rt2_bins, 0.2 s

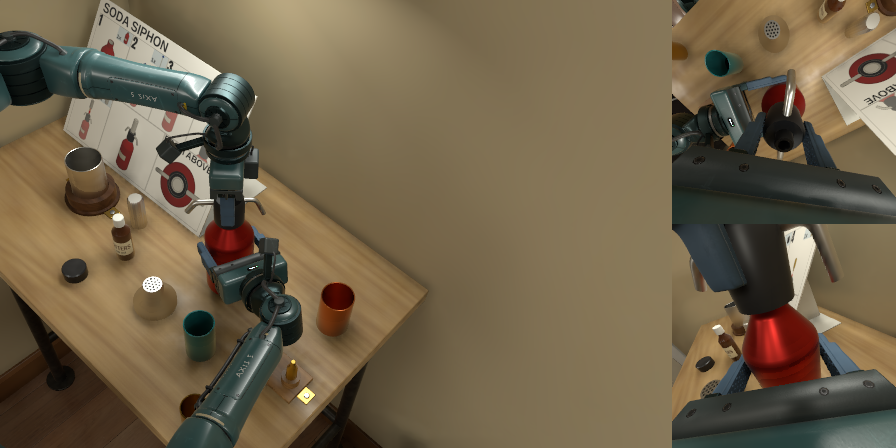R 535 200 948, 2 97 -23, 100 -2 -1, 83. L 535 197 1048, 1 1 -100, 44 90 1, 49. Base. Camera 274 -410 1792, 41 51 -76, 86 -50 13

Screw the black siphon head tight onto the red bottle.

0 128 128 128 128 128 128 87 127 128 128 128 128 128 109 128 128 128
